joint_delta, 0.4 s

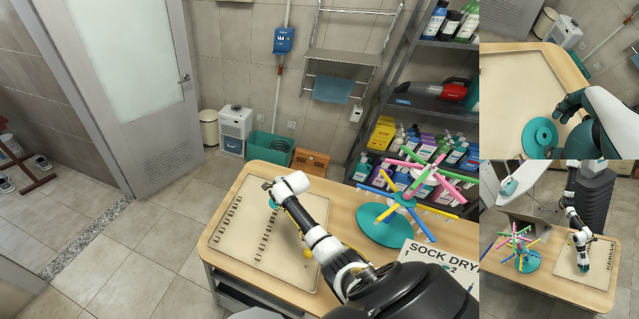R joints 10 28 75 14 -51 22, 478 -479 58, -1 0 -100, 91 -41 -1, 38, tips 15 20 124, 24 73 126, 6 73 126, -10 40 66, -22 39 60. Torso joints 440. Base. Head -30 42. Camera 64 -47 790, 64 -37 -67, -50 -87 0

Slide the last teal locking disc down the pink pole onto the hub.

R519476419488562480499t500500500m500500500r500500500l500500500 B500500500
